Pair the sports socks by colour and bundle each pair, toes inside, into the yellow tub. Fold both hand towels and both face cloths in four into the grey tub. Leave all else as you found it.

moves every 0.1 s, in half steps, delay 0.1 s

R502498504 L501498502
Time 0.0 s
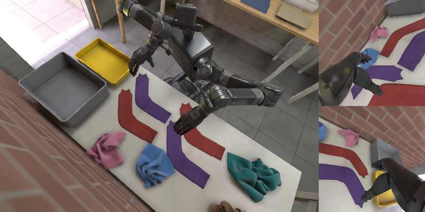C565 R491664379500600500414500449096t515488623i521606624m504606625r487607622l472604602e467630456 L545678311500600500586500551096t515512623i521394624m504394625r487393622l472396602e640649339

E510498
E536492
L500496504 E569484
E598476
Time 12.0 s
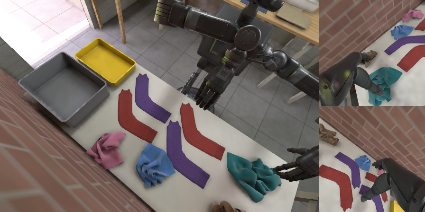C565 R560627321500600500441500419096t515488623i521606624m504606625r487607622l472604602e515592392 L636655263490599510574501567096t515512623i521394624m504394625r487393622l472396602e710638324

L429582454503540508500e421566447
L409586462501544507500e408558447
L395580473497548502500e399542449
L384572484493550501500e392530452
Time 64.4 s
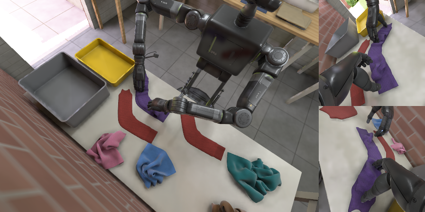C565 R487718393500600498502498400096t515487623i521606624m504606625r487607622l472605602e491641489 L514706340501600499584499446073t515497625i521410625m504408626r488411622l472408608e609668316

L500508500t500495500i500505500m500507500r500505500l500504500
L502508499t500496500i500505500r500505500l500502500
L502508499i500505500m500505500r500505500l499498499
L502510499t500496500i500504500m500505500l499497498
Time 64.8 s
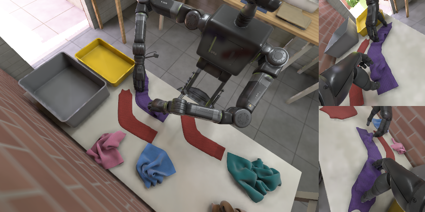C565 R487718393500600498502498400096t515487623i521606624m504606625r487607622l472605602e491641489 L514708340500600500584500446060t515491625i521417625m504416626r488417622l473417611e609670317

L501512502t500496500l499496498
L501514502i500502500m500501500l499492498
L503516500t501490499i500506499m500503499
Rm500499500 L503518500t500499500i500501500m500501500l500495499e500502500
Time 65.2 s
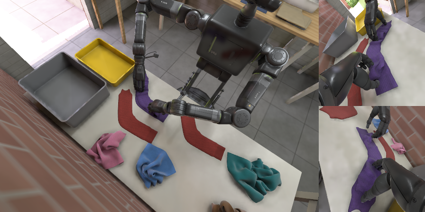C565 R487718393500600498502498400096t515487623i521606624m504606625r487607622l472605602e491641489 L514711340500600500584500446052t515487625i521420625m504420626r488420622l473416611e609671317

L502518499i500499500l500505500
L502518499l500505500
L503518500
L503510500i500499500l500502500
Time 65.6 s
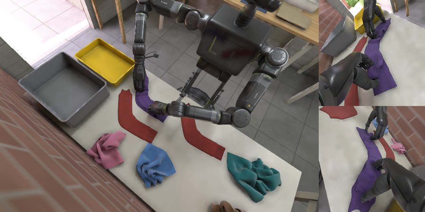C565 R487718393500600498502498400096t515487623i521606624m504606625r487607622l472605602e491641489 L514715340500600500584500446049t515485625i521422625m504421626r488420622l473416610e610672318

Ll500502500
hold
Lt500498499i500501500m500501499r500505500l500504500
Lt501491499i500504500m500503499r500506500l500506500
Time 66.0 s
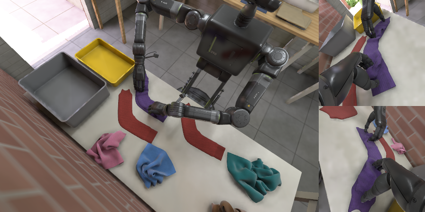C565 R487718393500600498502498400096t515487623i521606624m504606625r487607622l472605602e491641489 L514716340500600500584500446050t515486625i521421625m504421626r488420622l472418609e610673318

Lt500498500i500501500m500501500r500503500l500503500
Lt500492500i500505500m500503500r500503500l500504500
Lt500500501i500502500m500501500r499500500l500501500
Lt500496500i500503500m500501500r500503500l500503500
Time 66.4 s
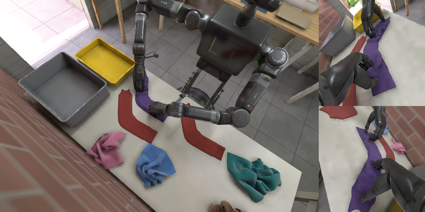C565 R487718393500600498502498400096t515487623i521606624m504606625r487607622l472605602e491641489 L514716340500600500584500446040t515479624i521425625m504424625r488426622l472424609e610673318

Lt501487497i500507499m500504499r500504500l500504500
Rm499500500 Lt502476494i500513498m500508499
Lt503470489i499517496m500510498r500504500l500503500
Lt502479492i499513497m500509498r500505500l500504500
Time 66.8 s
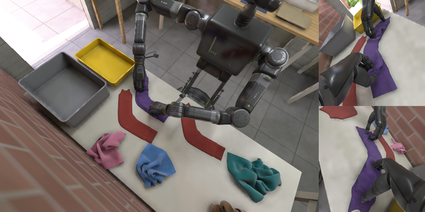C565 R487718393500600498502498400096t515487623i521606624m504606625r487607622l472605602e491641489 L514716340500600500584500446014t517462621i521435624m504430624r488430622l472428609e610673318

Rm500500501 Lt501488496i500509498m500508499r500506500l500506500
Lt500495499i500507498m500504500r500505500l500506500
Lt501493498i500510498m500504500r500505500l500505500
Lt500495499i500509498r500504500l500504500
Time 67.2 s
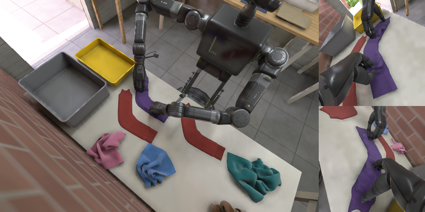C565 R487718393500600498502498400096t515487623i521606624m504607626r487607622l472605602e491641489 L514716340500600500584500446002t517454619i521437624m504437623r488436622l472434610e610673318

Lt501492497i500511497m500504499r500504500l500503500
Lm500504499r500503500l500503500
Lt501484492i499515495m500506498
Lt501483492i499516495m500506498
Rm501499499 Lt502482491i499517494m500507498r500501500l501501500
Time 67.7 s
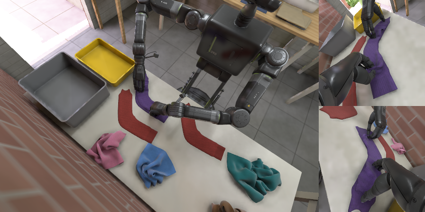C565 R487718393500600498502498400096t515487623i521606624m504607626r487607622l472605602e491641489 L514716340500600500584500446000t517454620i521439625m504439624r488441622l472439609e610673318

Lt502481490r500502500l501502500
Lt502480489i499518493m500508497
Lr500502500l500502500
Li499519493m501508497
Lt502479489
Rm500500501 Lm501508497r500501500l500501500
hold
L501494502498500497500i500520493m500509497r500501500l500501500
L501486502495500494500
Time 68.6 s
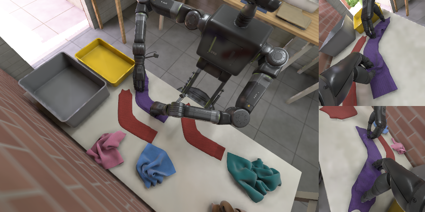C565 R487718393500600498502498400096t515487623i521606624m504607625r487607622l472605602e491641489 L514716340500600500584500446000t517454620i520439625m504440625r488444622l473443610e610673318

L500478503493500491500t502478488i499520492r500501500l500501500
L498476504493500488500t502477488i498520492m501509496r500502500l500502500
L498474504493500488500m501509496
L498474504491500489500
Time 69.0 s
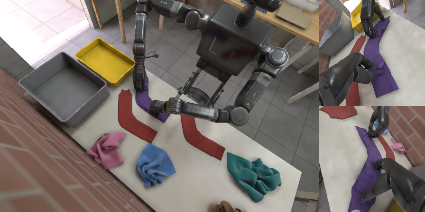C565 R487718393500600498502498400096t515487623i521606624m504607625r487607622l472605602e491641489 L514712341508600495584491446000t517454621i519439626m504442625r488446622l472444610e606669318

Rm499499500 L500474503491500489500i501521492
L500476503491500489500t503476488
L499476506491500489500
L499476506491500489500t502476487m500510496e475466507
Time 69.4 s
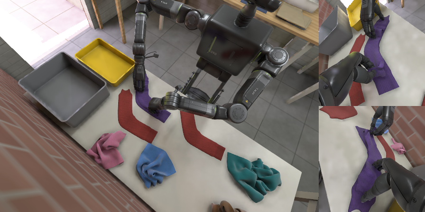C565 R487718393500600498502498400096t515487623i521606624m504606625r487607622l472605602e491641489 L513708341516598489583481447000t518454621i521439626m504441625r488447622l472445609e601663319

L498476504494500489500t502476487i499522491r500501500l500501500e475460507
Rm500499500 L500476503493500488500e476458508
L501480502494500492500m501510496e479468509
L501488502496500495500t500475486i496522491r500501500l500501500
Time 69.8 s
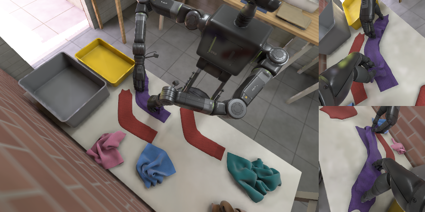C565 R487718393500600498503498400096t515487623i521606624m504606625r487607622l472605602e491641489 L513703342524596485581471448000t519454621i524439626m503444625r488448622l472446609e596656321

hold
hold
Li498523491
Li499523491
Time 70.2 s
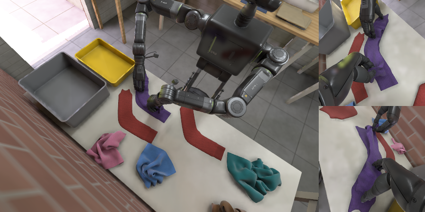C565 R487718393500600498503498400096t515487623i521606624m504606625r487607622l472605602e491641489 L513702342525595484580470449000t518453621i520439626m504445625r488448622l472446610e595654321

hold
hold
hold
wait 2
L504510499e503498498
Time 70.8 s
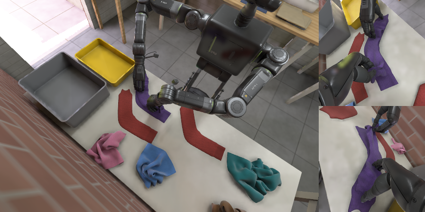C565 R487718393500600498503498400096t515487623i521606624m504606625r487607622l472605602e491641489 L513702342525595484580470449000t519453621i521439626m504446624r488448622l472446609e595654321

L509522498501502502500e507496492
L510526497e507500492
Rm501500501 L510524497
L512524499501500502500
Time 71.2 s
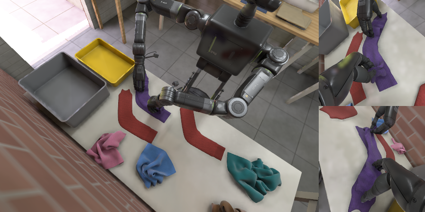C565 R487718393500600498503498400096t515487623i521606624m504606625r487607622l472605602e491641489 L514706341525596484580471448000t519453621i521439626m504446624r488448622l472446609e596653320

L510522497502502503500
Rm500499500 L509518498502502503500
L507516499502502503500
L506514501502500503500
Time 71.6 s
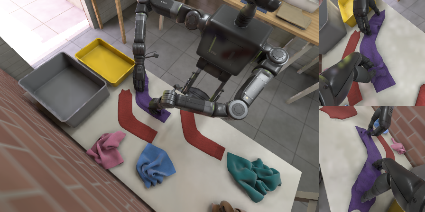C565 R487718393500600498502498400096t515487623i521606624m505607626r487607622l472605602e491641489 L515711341523596485580472447000t519453621i521439626m504446624r488448622l472446609e598657319

L504514499504500505500
L504510499503500508500
L504510499505500509500r500501500
L504508499507500509500
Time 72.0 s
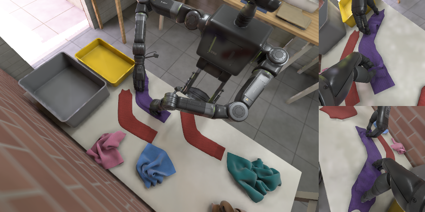C565 R487718393500600498502498400096t515487623i521606624m504607625r487607622l472605602e491641489 L516714341520597487581476446000t519453621i521439626m504446624r488448622l472446609e601660318

Rm499499500 L504508499510500513500
L504506499511500517500
L506506498512500519500
L506504498513500520500
